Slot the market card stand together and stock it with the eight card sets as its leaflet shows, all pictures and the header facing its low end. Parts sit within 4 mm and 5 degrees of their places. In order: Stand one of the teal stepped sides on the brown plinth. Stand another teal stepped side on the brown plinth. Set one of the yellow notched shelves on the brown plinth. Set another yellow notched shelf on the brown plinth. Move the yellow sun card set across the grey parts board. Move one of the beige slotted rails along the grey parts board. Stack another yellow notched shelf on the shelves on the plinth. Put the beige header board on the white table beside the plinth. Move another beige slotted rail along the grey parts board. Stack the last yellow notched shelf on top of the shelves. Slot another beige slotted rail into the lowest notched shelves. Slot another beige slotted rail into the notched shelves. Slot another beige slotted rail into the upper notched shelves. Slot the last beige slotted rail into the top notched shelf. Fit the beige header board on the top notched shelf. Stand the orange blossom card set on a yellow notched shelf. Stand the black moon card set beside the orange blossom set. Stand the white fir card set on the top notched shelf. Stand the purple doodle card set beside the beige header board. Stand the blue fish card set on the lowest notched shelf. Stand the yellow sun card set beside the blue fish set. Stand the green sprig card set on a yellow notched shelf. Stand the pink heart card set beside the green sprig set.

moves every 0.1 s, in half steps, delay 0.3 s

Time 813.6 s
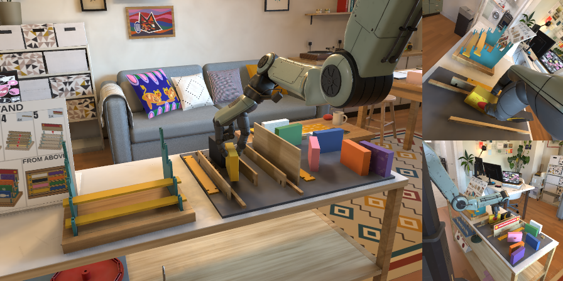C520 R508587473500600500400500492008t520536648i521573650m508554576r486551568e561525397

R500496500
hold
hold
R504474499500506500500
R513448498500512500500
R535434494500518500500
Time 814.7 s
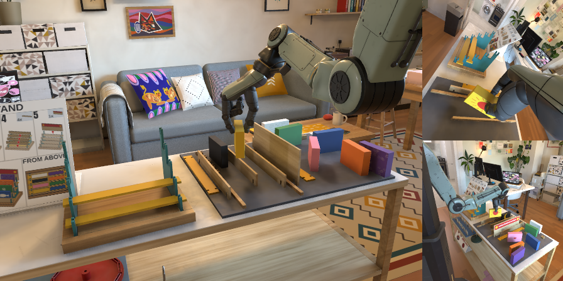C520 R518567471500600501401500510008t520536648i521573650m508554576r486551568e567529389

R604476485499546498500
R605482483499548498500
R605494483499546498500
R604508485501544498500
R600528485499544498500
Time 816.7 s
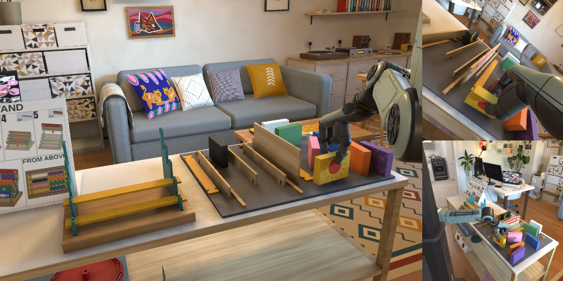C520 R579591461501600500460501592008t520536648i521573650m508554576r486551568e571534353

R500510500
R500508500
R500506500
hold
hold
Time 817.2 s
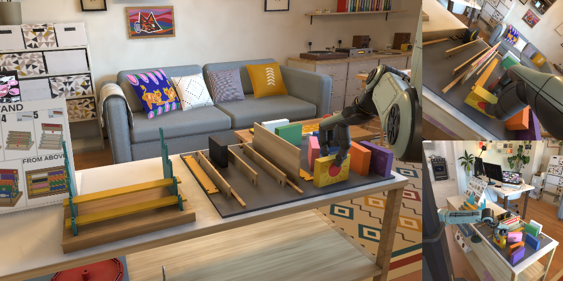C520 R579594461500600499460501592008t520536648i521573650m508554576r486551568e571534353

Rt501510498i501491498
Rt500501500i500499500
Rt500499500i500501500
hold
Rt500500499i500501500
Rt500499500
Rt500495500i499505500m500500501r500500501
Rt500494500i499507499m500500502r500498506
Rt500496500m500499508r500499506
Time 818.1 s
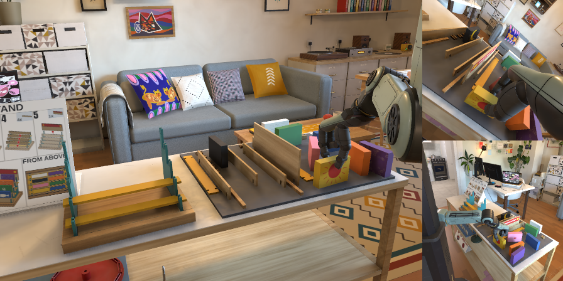C520 R579594461500600500460501592011t519534648i521576650m508554576r486551568e571534353

Rt501500500r500499507
R500490500m499500507r500499506
R500472500t500501500m500500503r500499505
R501458498m500500503
R501456498m500500503
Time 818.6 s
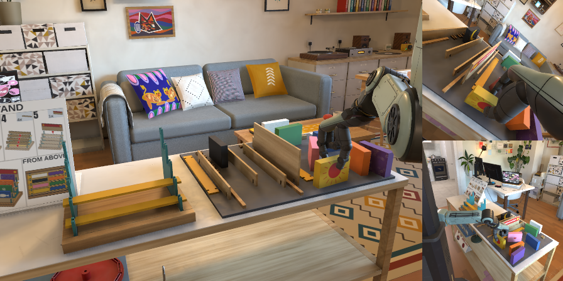C520 R579593461500600500460501592019t520530649i520583649m508553584r487549576e571534353

R500466500r500500501
Rm500500503
hold
R500500500
hold
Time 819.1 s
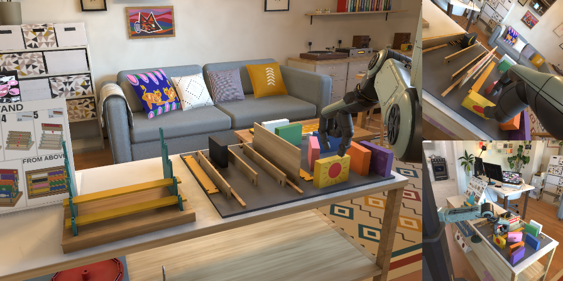C520 R579584461501600500461500592019t519530648i520583649m508553588r487548579e571534353

R496486501500498500500t500503500i500499500
R489464501500492500500t500504500i500497500
R470452504499480502500t500504500
R439450509499470502500t500504500i500497500
R413462514499462502500t500503500i500497500
R399480517499456504500
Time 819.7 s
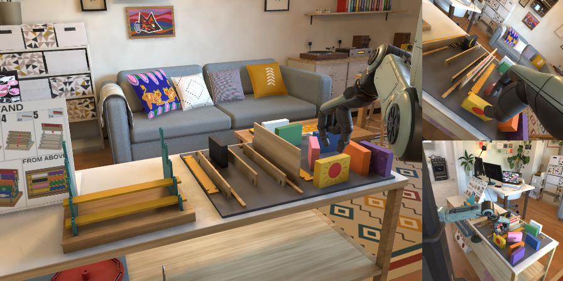C520 R577579461500600500456500590015t519533648i520581650m508553589r487548580e572534355

R396496515499452504500i500497500
R396506515500448506500i499500500
R397514516500446506500t501507499i501495499m500500498r500500498
R397518516500444506500t500501500i500499500m499500500r500501500
R397520516500446506500t500502500i500498500r500501500
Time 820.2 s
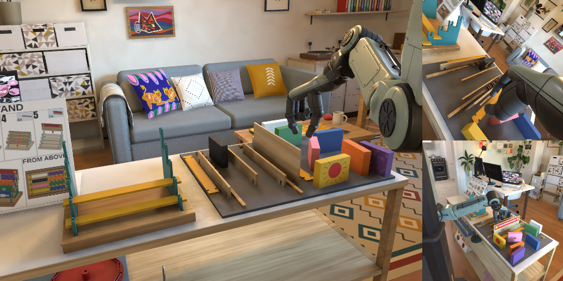C520 R552573465499600500424500565010t520536649i521578650m508553589r487548580e573534367

R397520516500446506500t500506498i501494499m500500498r500500498
R397522516502446507500t500498500i500500501m500500501r500499501
R397526516503448505500t499496501
R402530515503454505500r500500502
R409532513503460505500
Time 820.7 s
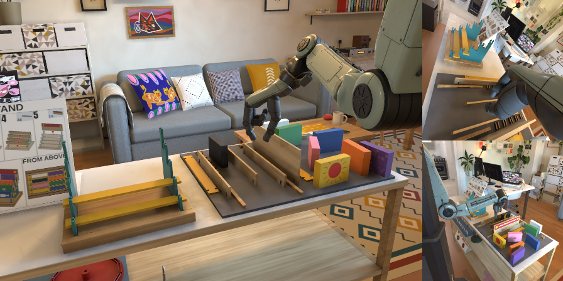C520 R523578470496600498402496518001t520542647i521573649m508553588r487549578e568529388

R419536512503468505500
R439540509501476504500
R459542505501482502500
R479540502501490502500
R493532502
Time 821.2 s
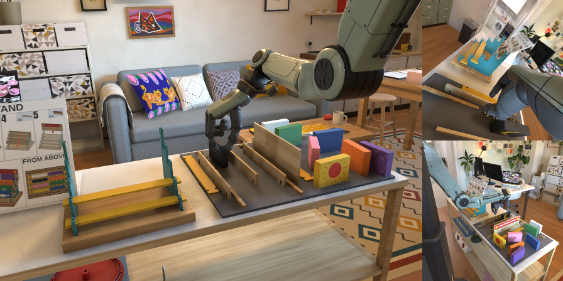C520 R498587473494600498402493479009t519536649i521576650m508552590r487548580e556520407

R500516500
hold
hold
R500522500
R498542499
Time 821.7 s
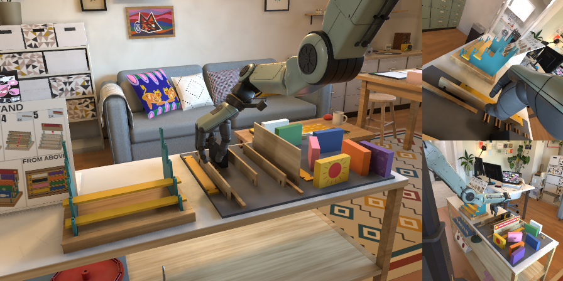C520 R494595474493600497404492473009t519536649i521576650m508552590r487548580e554517411

R498540499
R500530500
R500514500
hold
hold
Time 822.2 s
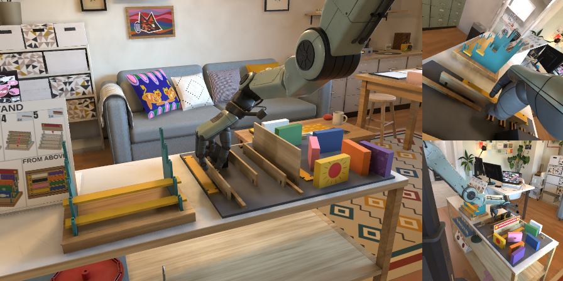C520 R494603474493600497404492473009t519536649i521576650m508552590r487548580e553515414

Rt500505500i500495500
R500502500t500507500i500494500
Ri500493500
Rt500506500i501493500
Rt500505500i501493500
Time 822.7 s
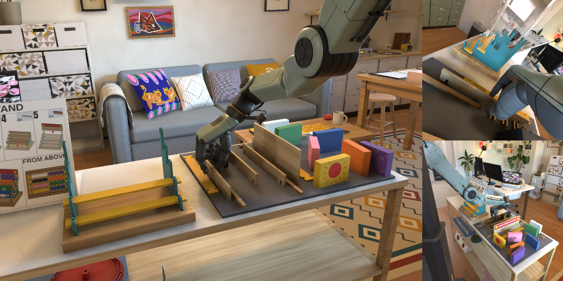C520 R494604474493600498404492473005t519539649i521574651m508552590r487548580e552514414

Rt500505500i501493500
Rt501503499
Rt501508497i501491497m500500498r500500498
Rt501513495i502487495m500500496r500500496
Rt501514495i502486495
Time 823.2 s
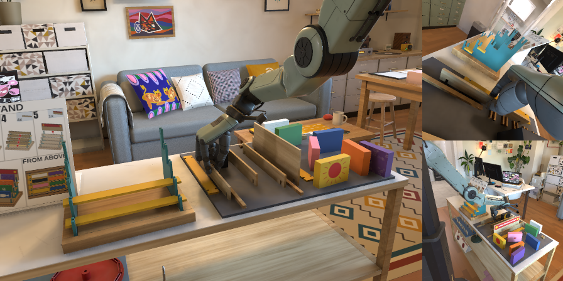C520 R494604474492600498404492473000t519545650i522566651m508552590r487548580e552514414

Rm500500496r500500496
R500494500m500500496r500500497
R500484500r500500497
R501472498m500500496r500501497
R500462500
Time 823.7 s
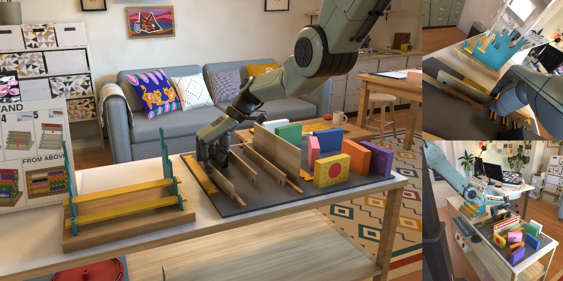C520 R494604474493600498404492473000t519546649i522565651m508553585r487548575e553515414

R500458500m501500496r500501497
R500464500
R500476500t502513496m500501497r500501497
R500490500
hold
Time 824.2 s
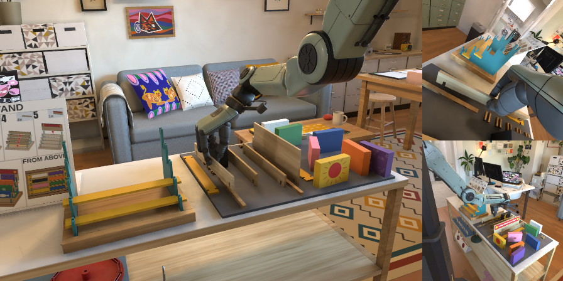C520 R494595474492600498404492473000t519546649i522565651m508553579r486550571e554518410

Rm500501499r500501499
hold
R509498490
R525494472
R541494452
R552492434499502502500
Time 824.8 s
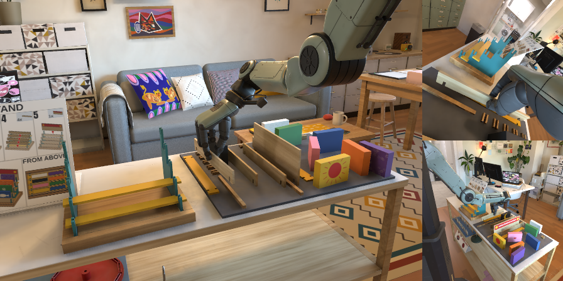C520 R494592474493600498404492473000t519546649i522565651m508554576r486551568e555519409

R560492424499504502500
R565492421498504499500
R555500439498504499500
R537512480498506501500
R518526509498506501500
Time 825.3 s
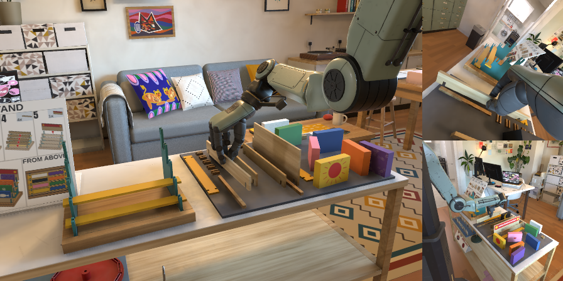C520 R508590457491600498404491475000t519546649i522565651m508555576r486551568e565530386

R503536518498504499500
R497540512498502499500
R499536504
R500526500
R501512498
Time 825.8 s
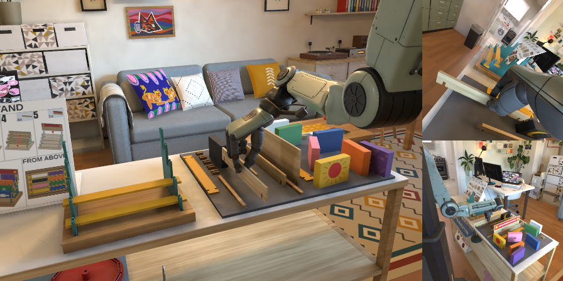C520 R514596455490600497403490480000t519546649i522565651m508555576r486551568e567530385

hold
R500500500
Rt503513496
hold
hold
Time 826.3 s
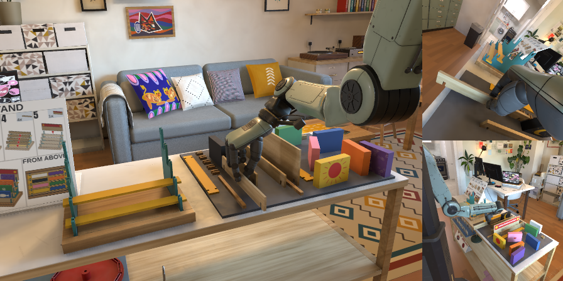C520 R514601455490600497403490480000t519546649i522565651m508555576r486551568e566530385

R500504500
R500508500
R500510500
R500510500
R500508500
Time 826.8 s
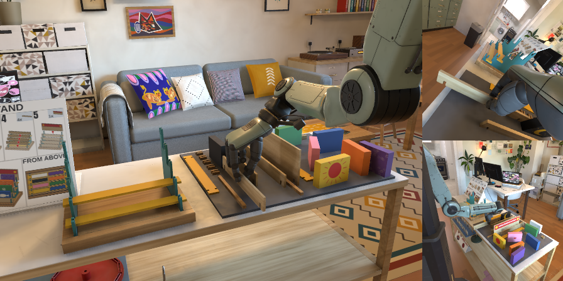C520 R514602455490600497403490480000t519546649i522565651m508555576r486551568e566530385

R500506500
hold
hold
Rt502510497i502490496
Rt501503499i501497499
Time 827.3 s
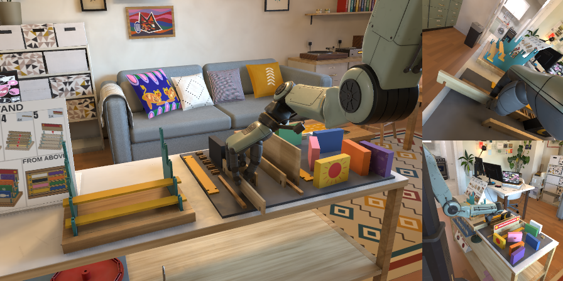C520 R514604455490599497403490480000t519546649i522565651m508555576r486551568e566530386

Rt500499500i500501500
hold
Rt500499500i499501500
Rt500499500
Rt500497500i499503500
Rt500494500i499507499m500498503r500499503
Rt500496500i499506499m500499504r500498507
Rt501499500i500503500m500499509r500497508
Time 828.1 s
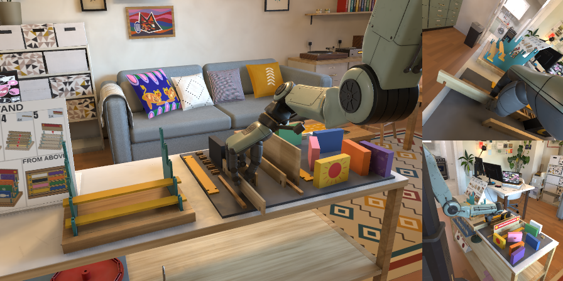C520 R514604455490600497403490480000t519543649i522568651m508555576r486551568e566530386

Rm500500506r500498507
Rt500501500m500500503r500499505
Rm500500503
hold
Rr500500501
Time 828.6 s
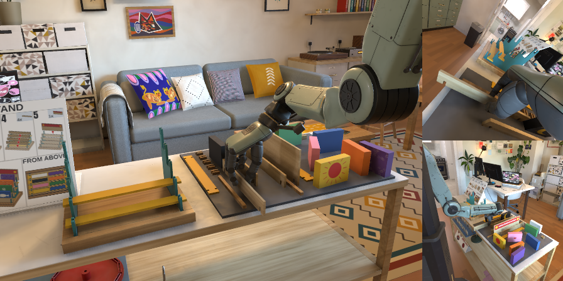C520 R514604455490600497403490480004t520540649i521573651m508553584r487548578e566530386

Rm500500503
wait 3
R500496500
R500480500
R500464500
R501458498
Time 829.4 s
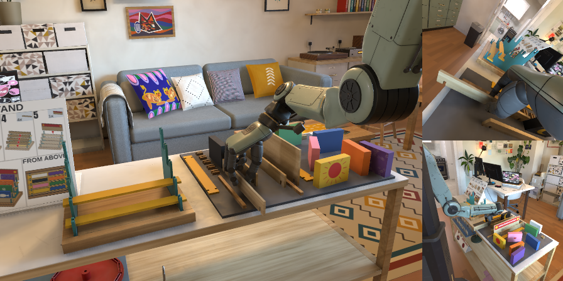C520 R514604455490600497403490480003t519540649i521573651m508553589r487548580e566530386

R501460498
R500474500
hold
hold
hold
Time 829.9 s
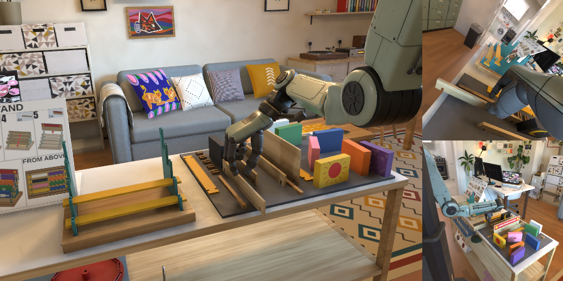C520 R514594455490600498403490480003t519540649i521573651m508553589r487548580e567531384

R500476500
R500450500
R500428500
R500414500
R498410499
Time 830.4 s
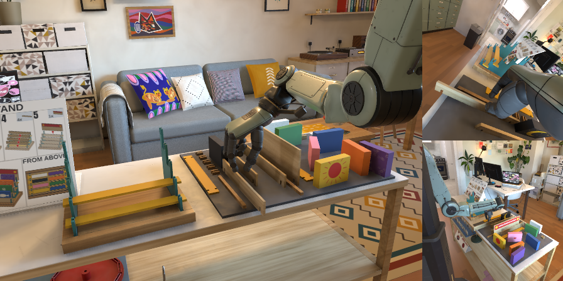C520 R514590455490600498403490480003t519540649i521573651m508553589r487548580e567531384

R498416499
R500432500
R500452500498500499500
R500476500
hold
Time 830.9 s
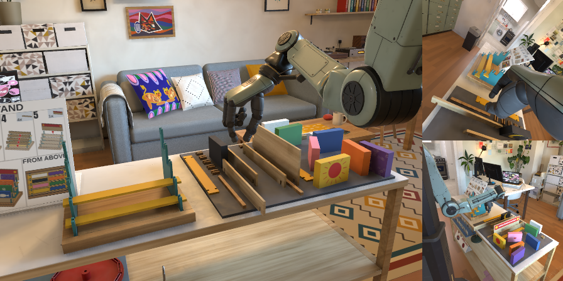C520 R514567455490600498403490480003t519540649i521573651m508553589r487548580e566530385

hold
hold
R500508500e500508500
R500522500e500522500
R500534500e500536500
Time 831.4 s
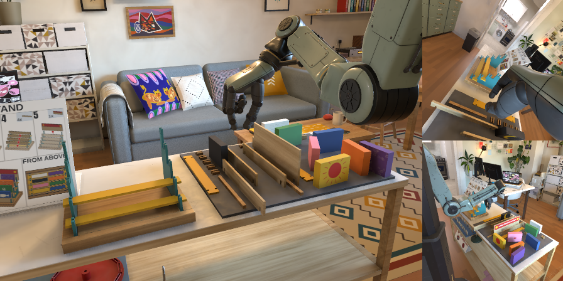C520 R514563455491600497403490480003t519540649i521573651m508553589r487548580e566530386

R500544500e500542500
R500554500e501542498
R500548500e501540498
R500540500e500540500
R500536500e500540500
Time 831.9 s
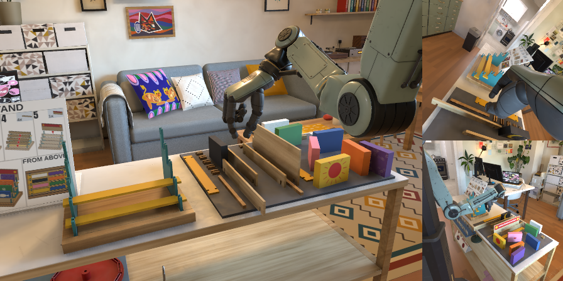C520 R514572455491600497403490480003t519540649i521573651m508553589r487548580e566539386

R500540500e500540500
R500540500e500540500
R500538500e500540500
R500538500e500540500
R500534500e500540500
